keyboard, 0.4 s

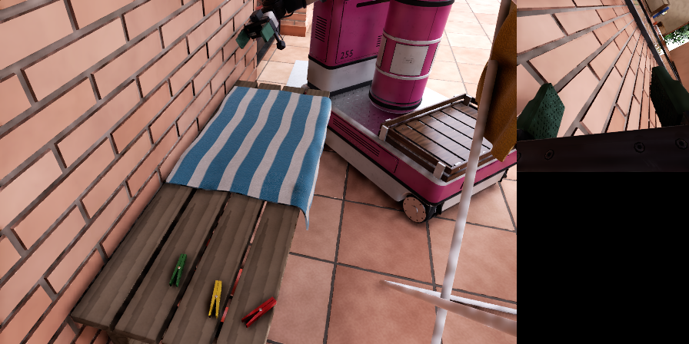R -19 425 1183, -41 28 -87, 77 -40 -50, 94. Camera 623, 0 65 76, 100 0 0

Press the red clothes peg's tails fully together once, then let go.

> d3 f1 s6 i1 j1 x40
